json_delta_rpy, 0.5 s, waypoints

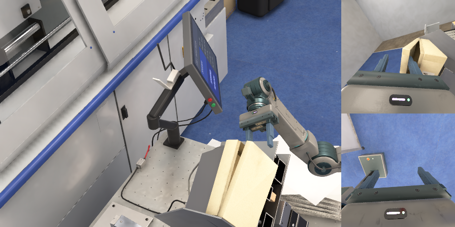R 353 -530 1164, 0 0 -100, 0 -100 0, 110. L 569 651 1306, -42 88 -22, 83 27 -49, 54. Camera 145 1708 2443, 43 -62 -66, -87 -49 -10

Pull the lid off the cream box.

{"right": {"position": {"x": 0.0, "y": -0.2, "z": -0.1}, "rotation": {"roll": 0.0, "pitch": -0.1, "yaw": 0.0}}, "left": {"position": {"x": -8.6, "y": 14.2, "z": -2.3}, "rotation": {"roll": -5.8, "pitch": -8.1, "yaw": -15.4}}}
